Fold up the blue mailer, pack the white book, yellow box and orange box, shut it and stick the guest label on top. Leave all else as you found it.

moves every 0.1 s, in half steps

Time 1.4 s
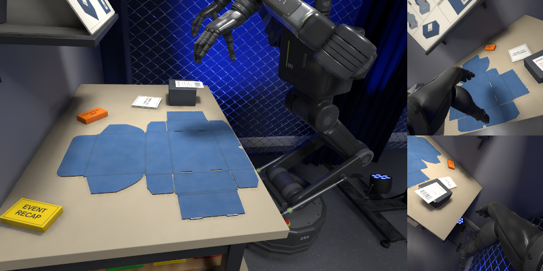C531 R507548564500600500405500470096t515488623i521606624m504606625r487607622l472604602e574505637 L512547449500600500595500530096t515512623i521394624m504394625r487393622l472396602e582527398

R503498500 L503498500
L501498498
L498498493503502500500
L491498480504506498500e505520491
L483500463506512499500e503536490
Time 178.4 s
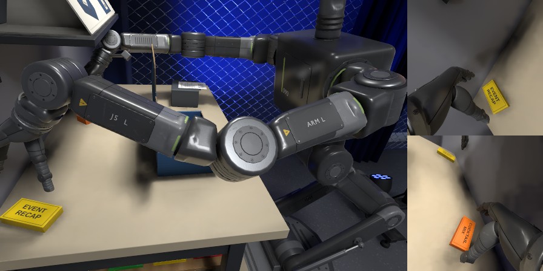C531 R409595453495600491446490417096t515482620i521612620m504613622r487613619l472610598e495550508 L420585341496598480598500481096t515512623i521394624m504393625r487393622l472396602e520558338

hold
hold
hold
R503498497
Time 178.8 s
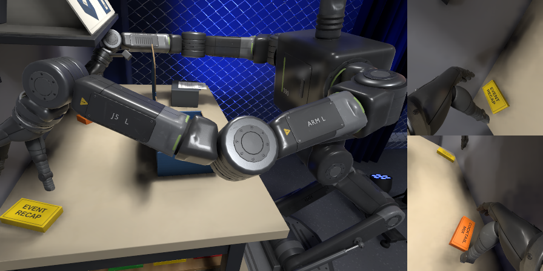C531 R409594454495599491446490417096t515482620i521612620m504613622r487613619l472610598e495550508 L421584342496598479598500481096t515512623i521394624m504393625r487393622l472396602e520558338

R504498495 L500498500
R504496495
hold
hold
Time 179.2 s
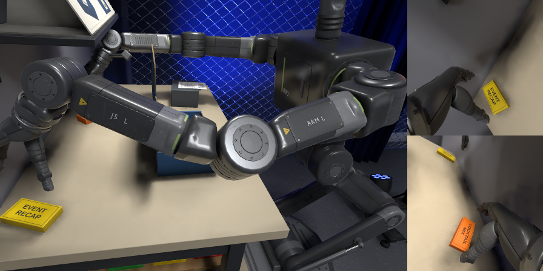C531 R409594453495599491446490417096t515482620i521612620m504613622r487613619l472610598e495550508 L420584342496598479598500481096t515512623i521394624m504393625r487393622l472396602e520558338

hold
Lt500501500i500498500
Lt500507497i500491496m500495498r500498499l500499500
Lt498515492i500483490m500489493r500492495l499495497
Lt500520487i500480486m500480486r500482489l499489492
Lt499517486i500484488m500485488r501481486l498482484
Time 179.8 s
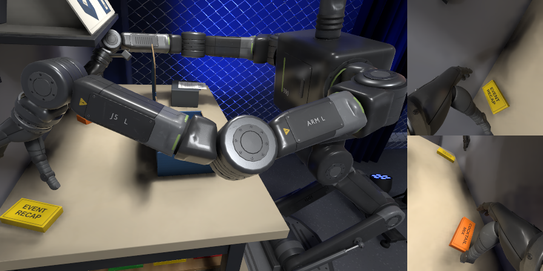C531 R409594453494599491446490417096t515482620i521612620m504613622r487613619l472610598e495550508 L421585341497598479598499481096t514529614i521377615m504383618r487385617l472390598e520558338

Lt503511490i500490490r501485489
Lt501505495i500495494m499490494l498489488
Lt500502498m499488492r499489493l498490489
Lt499500500i500501501m498489494r499488492l497490489
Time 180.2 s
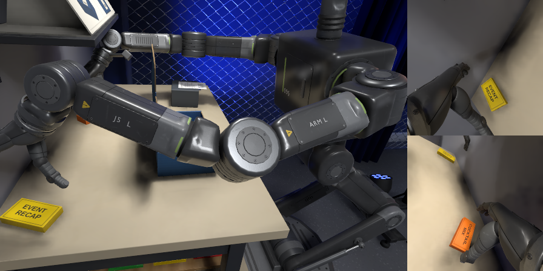C531 R410594453494599491446490417096t515482620i521612620m504613622r487613619l472610598e495550507 L422586341498598480598498482096t515536607i521370607m505377612r488380611l472384594e521558338

L493488505t499494505i500509507m499501503r499500502l499504503
L495488506t500488509i500513510m499507508r499507507l500507505
L498496506t500488510i500514510m499509508l500510507
L506512505t500489507i500512508m499511507r499509507l500505503
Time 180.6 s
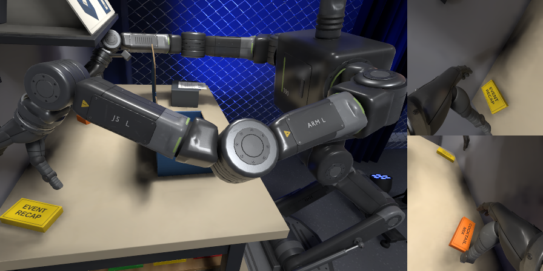C531 R409594453495599491446490417096t515482620i521612620m504613622r487613619l472610598e495550507 L421586342496598479598500481096t515525616i521384618m504384620r488385617l473395601e521559338

L507530501t500492505i500510507m500506504r500504503
L504546498t500494503i500505503m500505503r500505503
L501558498t500494503i500504502m500503502r500502501
R503498500 L498564499t500498501i500505502m500503501
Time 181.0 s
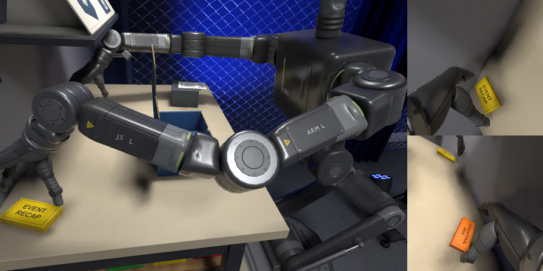C531 R409594453494599491446490417096t515482620i521612620m504613622r487613619l472610598e495550508 L421596342496598479598500481096t515517620i521394624m504391624r487391621l473397603e522564337

L498558499t500489503i500508503m500506502
L501548498t500497501i500498499m500501500
L503532500t500499501i500496498l499496498
hold
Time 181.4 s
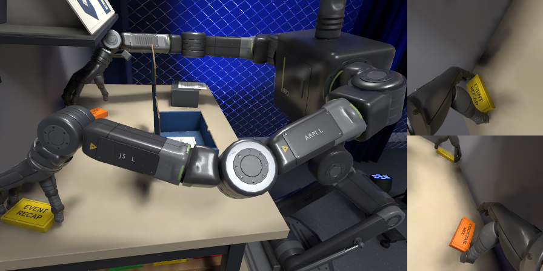C531 R409594453494599491446490417096t515482620i521612620m504613622r487613619l472610598e495550508 L421605341496598479598500481096t515514622i520397625m504392624r487391621l472395602e523569338

Li501494498l499497498
Li501495498m500499500
hold
hold
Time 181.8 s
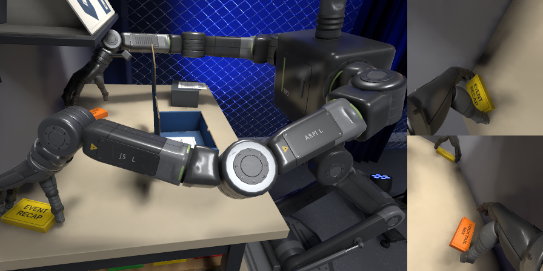C531 R409594453495599491446490417096t515482620i521612620m504613622r487613619l472610598e495550508 L421605341496598479598500481096t515514622i521392623m504392624r487391621l472396602e523569338

hold
hold
L504496501
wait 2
Lr500501500l499499499
Lt500495502i500504502m500505501r500506501l500505503
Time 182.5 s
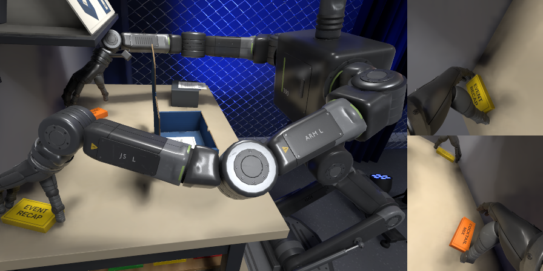C531 R409594453495599491446490417096t515482620i521612620m504613622r487613619l472610598e495550508 L421605342496598479598500481096t515514622i521392623m504392624r487392621l472397603e523569338

hold
Li500505502r500503501l500505503
Lt500497501i500504501m500505500r500506500l500504502
Lt500497501i500505501m500506501r500505500
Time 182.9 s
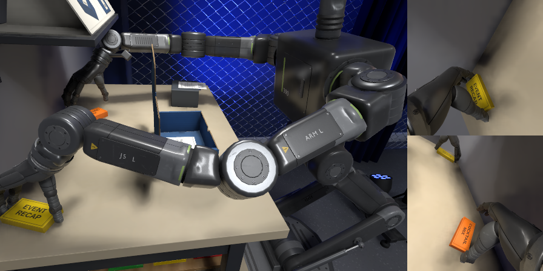C531 R409594453494599491446490417096t515482620i521612620m504613622r487613619l472610598e495550508 L421605342496598479598500481096t515510624i521398625m504399625r488400622l472404606e523569338

Lt500498500i500499500m500506500l500503501
Lt501500500m500505500r500501500l500504502
Lt500496501i500503501m500501500l500499500
Lt500490503i500507502r500501500
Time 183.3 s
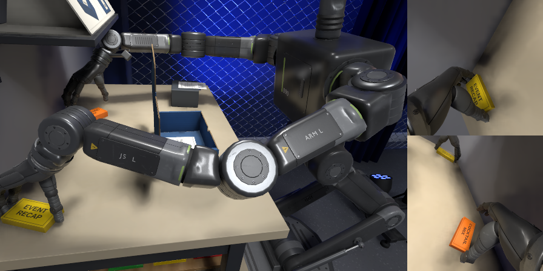C531 R409594453495599491446490417096t515482620i521612620m504613622r487613619l472610598e495550508 L421605342496598479598500481094t515509624i521399626m504400625r487401622l472405607e523569338

Lt499484503i499509502m500502500r500502500
Lm500503500
Li500507501m500505500l500499500
Li500507501r500503501
Li500507501
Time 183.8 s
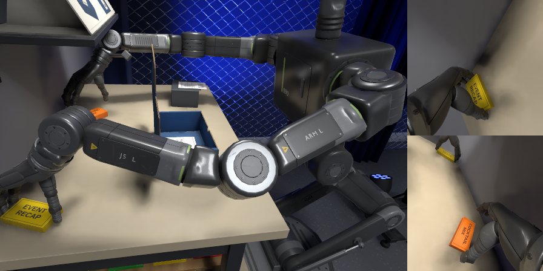C531 R409594453495599491446490417096t515482620i521612620m504613622r487613619l472610598e495550508 L421605342496598479598500481091t515507624i521401626m504401625r487401622l472405607e523569338

L502482501
L500460500502502501500
L500436500
L503420500
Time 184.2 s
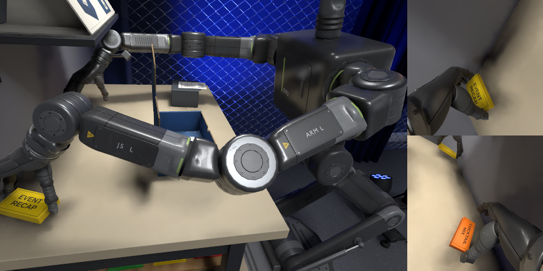C531 R409594453495599491446490417096t515482620i521612620m504613622r487613619l472610598e495550508 L421597342496598480598500480091t515507624i521401625m504401625r487401622l472404607e522566338

L503434500
L503466500
hold
hold
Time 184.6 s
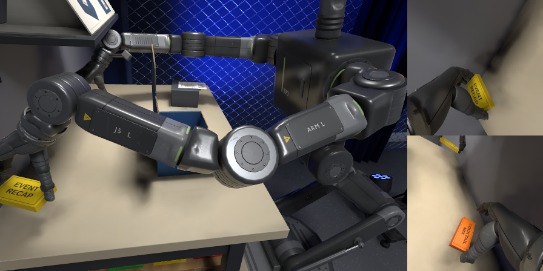C531 R409594453495599491446490417096t515482620i521612620m504613622r487613619l472610598e495550508 L421590342496598480598500480091t515507624i521401625m504401625r487402622l472404607e521562338

L503498500
L513496500500502500500
L551490500503512500500e531522453
L591486502504522501500e558540421
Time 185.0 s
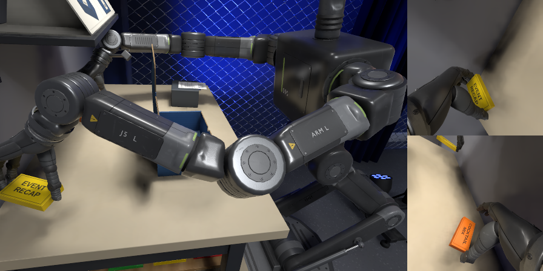C531 R409594453495599491446490417096t515482620i521612620m504613622r487613619l472610598e495550508 L427590342495598481597500475091t515507624i521401625m504401625r487402622l472404607e524564334

L617484502506526499500
L617484505506528499500
L617486507504528501500
L615490511504528501500
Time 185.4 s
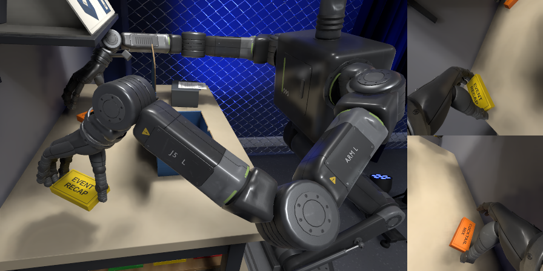C531 R409594453494599491446490417096t515482620i521612620m504613622r487613619l472610598e495550508 L450587343490598485590503457091t515507624i521401625m504401625r487402622l472404607e540572318

L616492512502528501500
L616492512500528503500
L618494513502528504500
L615494516503528505500
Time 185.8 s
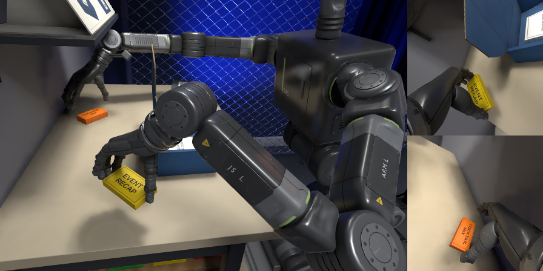C531 R409594453495599491446490417096t515482620i521612620m504613622r487613619l472610598e495550508 L473586346484598488580506440091t515507624i521401625m504401625r487402622l472404607e558576307

L615496521502526507500
L611494525501526506500e594480460
L602494539499528504500
L590490554497530503500
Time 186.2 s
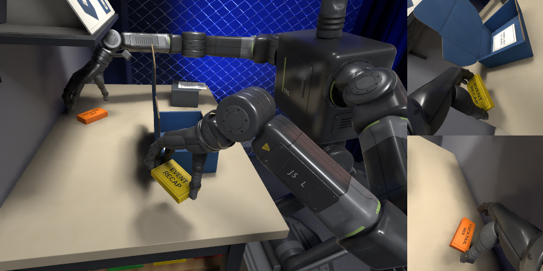C531 R409594453494599491446490417096t515482620i521612620m504613622r487613619l472610598e495550507 L494585353477597491566509426091t515507624i521401625m504401625r487402622l472404607e577573299

L563488574497532500500
L540484591494532498500
L512486603491530495500
L495486609488528496500t499489502r500501500
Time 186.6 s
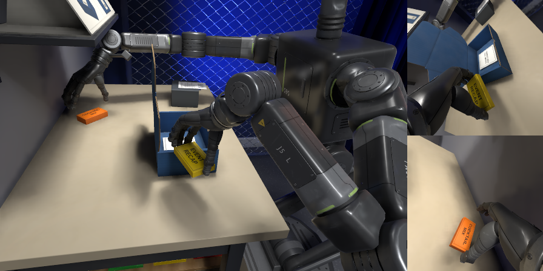C531 R409594453495599491446490417096t515482620i521612620m504613622r487613619l472610598e494550507 L501583371477597491549504413091t515507624i521401625m504401625r487402622l472404607e569574302

L482490611488528496500
L479496609488526496500
L479508609493524497500
L478522603498522496500
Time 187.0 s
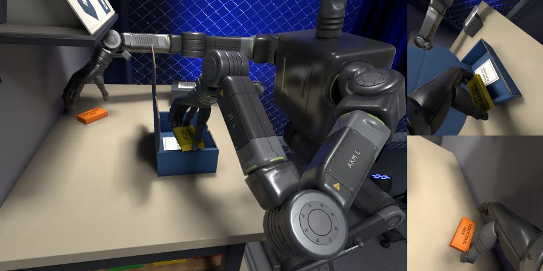C531 R409594453494599491446490417096t515482620i521612620m504613622r487613619l472610598e495550507 L495585396479597489530496405091t514507624i521401625m504401625r487402622l472404607e540577320

L480536592503520497500
L481548577507518498500
L485556557508514499500
L489558540508510499500
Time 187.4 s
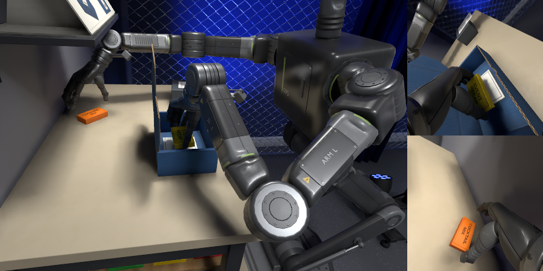C531 R409594453495599491446490417096t515482620i521612620m504613622r487613619l472610598e495550507 L492595409480598494521499402091t514507624i521401625m504401625r487402622l472404607e537583328

L493552518
L498542506
L500524500
hold
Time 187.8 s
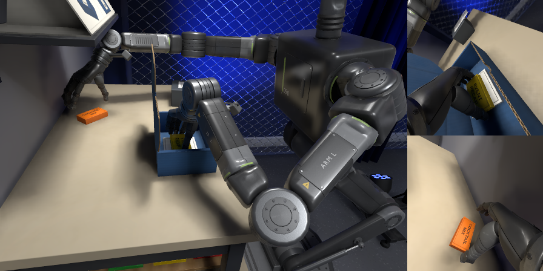C531 R409594453494599491446490417096t515482620i521612620m504613622r487613619l472610598e495550507 L491602411479598496520500402091t514507624i521401626m504401625r487402622l472404607e539587329

hold
L501498498
hold
hold
hold
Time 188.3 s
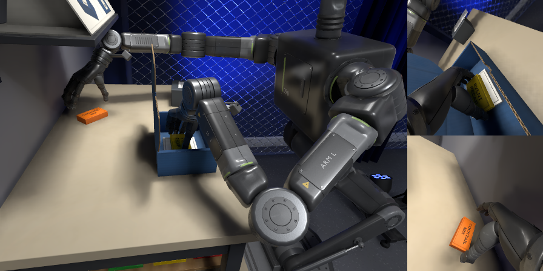C531 R409594453495599491446490417096t515482620i521612620m504613622r487613619l472610598e495550507 L491602411479598496520500402091t514507624i521401626m504401625r487402622l472404607e539587329

Lt501489503
L503498500
hold
hold
hold
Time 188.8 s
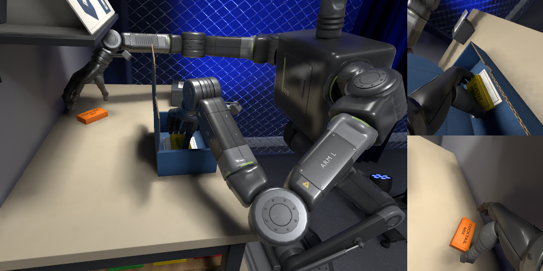C531 R409594453494599491446490417096t515482620i521612620m504613622r487613619l472610598e495550507 L491601411479598496520500402091t514508624i521401626m504401625r487402622l472404607e539587329

R506520499t500502501i500498501m500498501r500498501l500498501 L501500498500500500500t501492502i500504501m500503501r500501500
R508542499t500504501i500499500m500499500 Lt500498500i500501500m500501500r500501500
R508552499t500501501i500499501m500498501 Lt500501500i500499500m500499500r500499500l500499500
R504540498t500503501m500499500 L503496500t500501500i500499500m500498500r500498500l500499499
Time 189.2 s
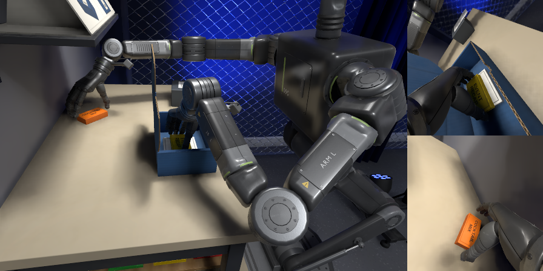C531 R410602453495599491446490417096t515484621i521611621m504611622r487611620l472608599e495554508 L491602411479598495520499402094t514509624i521400625m504400625r487401622l472404606e539587329

R503522500t500508502i500496501m500498500 L503478500t500502500i500498500m500498500r500497500l500498499
Rt500499500i500499501m500500501 L504458498t500502499m500497500r500497500l500497499
R503498500t500502501i500498501m500500501 L507442501t500507497i500493497m500491498r500491499l499491496
Rt500506502i500497502m500498501 L512434502t500505498l499490494
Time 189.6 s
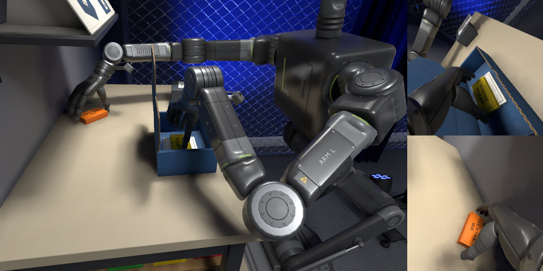C531 R410605453494599491446490417096t515487622i521609622m504611623r487611620l472608599e495556508 L492593411479598496520500402096t514514622i521396624m504394624r487395621l472400604e537584330

Rt500498499i500501500m500499500 L517426504t501503499i500494498m500494499l499492495
Rm500501500 L520426501r500498499l499493496
Ri500502499m500501500 L516450500i500499500l499494496
Rm500501500 L507480501l500496498
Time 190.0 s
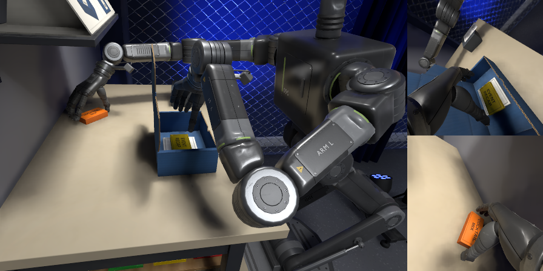C531 R410605453494599491446490417096t515485621i521609622m504610623r487611620l472608599e495556508 L495581411479598496520500402096t515515622i521391623m504390624r487391620l472394601e531577331

L503496500l500498498
Rt500499500
Ll500500499
Ll500500501
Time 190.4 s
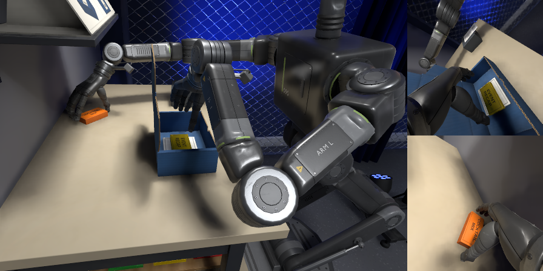C531 R410605453495599491446490417096t515484621i521609622m504610623r487611620l472608599e495556508 L495581411479598496520500402096t515515622i521391623m504390624r487391620l472393600e531577331

hold
R503494500
hold
hold
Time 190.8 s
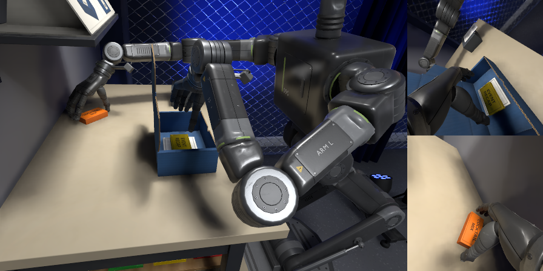C531 R410604453495599491446490417096t515484621i521609622m504610623r487611620l472608599e495555508 L495581411479598496520500402096t515515622i521391623m504390624r487391620l472393600e531577331

hold
Rt500503502i500497502m500497502r500497502l500497502 L517488460503488497500
Rt500505503i500495503m500495502r500494502l500495504 L531478420505476491500
Rm500494501 L540472396506470489500
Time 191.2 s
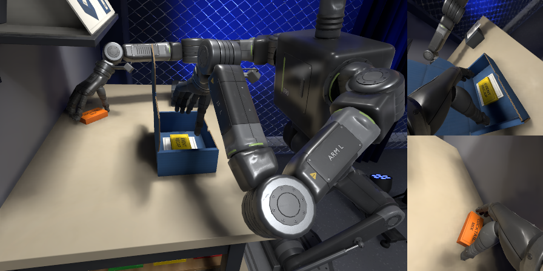C531 R410604453495599491446490417096t515487623i521606624m504607625r487607621l472605602e495555508 L499579401484599496530501405096t515515622i521391623m504390624r487391620l472393600e536576325

Rt500506502i500494502m500494501r500494501 L540474396504472488500
Ri500495501m500495500r500494500l500498501 L539476398504472488500
R502498501i500497500m500494500l500498501 L538474399506470489500
Ri500501499r500495500 L540474399506470489500
